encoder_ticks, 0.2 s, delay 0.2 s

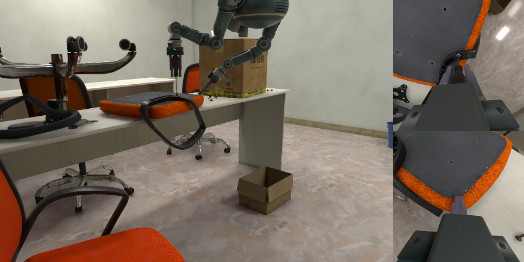R joints 6 -12 -43 56 1 -24 -8, 305 131 832, 46 53 -71, 76 -65 0, 0. L joints 29 -14 60 110 -34 -111 -116, 239 356 955, 0 -1 -100, -74 -68 0, 30. Torso joints 706. Camera -1031 1351 1075, 72 -64 -25, -67 -74 -1
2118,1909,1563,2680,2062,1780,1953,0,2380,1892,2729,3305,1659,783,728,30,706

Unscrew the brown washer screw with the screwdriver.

2136,1892,1569,2625,2055,1799,1956,0,2424,1858,2772,3319,1603,818,1325,0,704
